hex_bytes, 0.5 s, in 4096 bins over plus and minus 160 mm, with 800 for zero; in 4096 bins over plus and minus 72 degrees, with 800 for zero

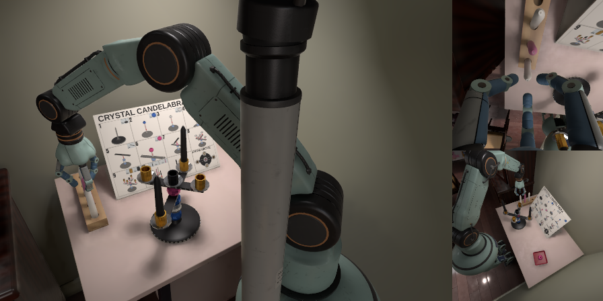R -367 588 611, -1 100 1, 98 0 19, 35, tips 0 -26 147, 22 13 146, -22 13 146. Base. Camera 769, 4 59 80, 100 -7 0

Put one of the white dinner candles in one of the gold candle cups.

7FC800964800800800D0C8008308017E97ED7FE81D7F07FF800800800
